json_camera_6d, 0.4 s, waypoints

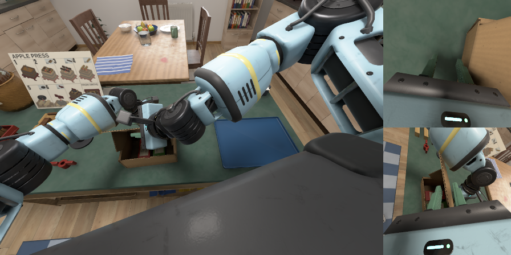R -175 4 394, -76 7 64, -10 -99 -2, 27. L -177 -23 638, 34 41 85, 7 89 -46, 45. Base. Head -19 54. Camera 576, 0 -59 -81
{"right": {"position": [-0.175, 0.004, 0.394], "rotation": [-0.637, 0.076, -0.767, -0.099, -0.995, -0.017], "gripper": 0.027}, "left": {"position": [-0.177, -0.023, 0.638], "rotation": [0.938, -0.214, -0.273, 0.070, 0.887, -0.455], "gripper": 0.045}, "base": [0.000, 0.000, 0.000], "head": [-0.331, 0.941]}

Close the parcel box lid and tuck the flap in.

{"right": {"position": [-0.175, 0.003, 0.394], "rotation": [-0.637, 0.076, -0.767, -0.099, -0.995, -0.016], "gripper": 0.013}, "left": {"position": [-0.177, -0.023, 0.638], "rotation": [0.938, -0.215, -0.272, 0.071, 0.887, -0.456], "gripper": 0.045}, "base": [0.000, 0.000, 0.000], "head": [-0.328, 0.941]}
